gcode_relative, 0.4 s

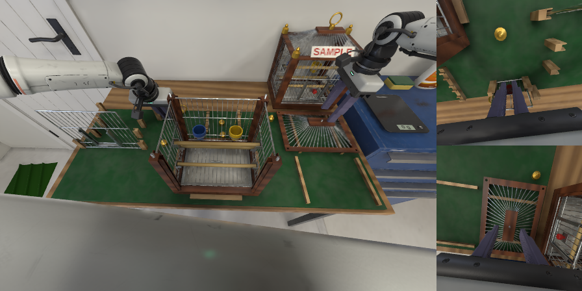R 595 -339 935, 0 0 -100, 100 9 0, 54. L 573 277 869, 36 3 -93, -10 99 -1, 14. Base. Head 7 57. Camera 139 8 1351, 54 7 -84, 12 -99 0

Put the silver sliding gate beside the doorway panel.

T2 G91 G1 X-0.1 Y0.1 Z30.4 A0.0 B0.0 C0.0 S0.0
